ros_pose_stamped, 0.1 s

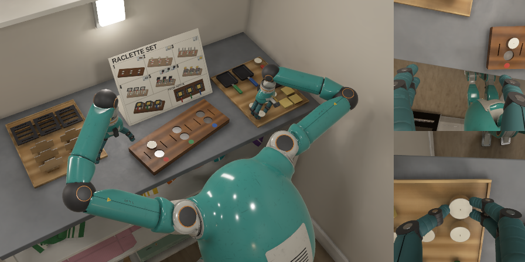R 357 -419 31, 1 -1 -100, 4 100 0, 30, tips 0 -24 145, 12 24 146, -12 23 146. L 438 256 215, 0 0 -100, 0 -100 0, 126, tips 0 75 145, 12 -74 147, -12 -74 147. Base. Camera -447 658 1431, 48 -43 -76, -62 -78 4
right_pose: {position: {x: 0.3567, y: -0.4185, z: 0.0306}, orientation: {x: 0.021, y: 1.000, z: -0.002, w: 0.006}}
right_gripper: {position: 0.0299}
right_thumb: {thumb_x: 0.0000, thumb_y: -0.0236, thumb_z: 0.1448}
right_index: {index_x: 0.0115, index_y: 0.0235, index_z: 0.1462}
right_middle: {middle_x: -0.0115, middle_y: 0.0232, middle_z: 0.1465}
left_pose: {position: {x: 0.4376, y: 0.2561, z: 0.2153}, orientation: {x: 1.000, y: 0.001, z: 0.000, w: 0.000}}
left_gripper: {position: 0.1261}
left_thumb: {thumb_x: 0.0000, thumb_y: 0.0751, thumb_z: 0.1454}
left_index: {index_x: 0.0115, index_y: -0.0741, index_z: 0.1465}
left_middle: {middle_x: -0.0115, middle_y: -0.0741, middle_z: 0.1465}
base: {forward: 0.0000, left: 0.0000, turn_left: 0.000}

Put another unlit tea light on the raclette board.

right_pose: {position: {x: 0.3568, y: -0.4184, z: 0.0304}, orientation: {x: 0.021, y: 1.000, z: -0.002, w: 0.006}}
right_gripper: {position: 0.0150}
right_thumb: {thumb_x: 0.0000, thumb_y: -0.0118, thumb_z: 0.1408}
right_index: {index_x: 0.0115, index_y: 0.0145, index_z: 0.1438}
right_middle: {middle_x: -0.0115, middle_y: 0.0132, middle_z: 0.1435}
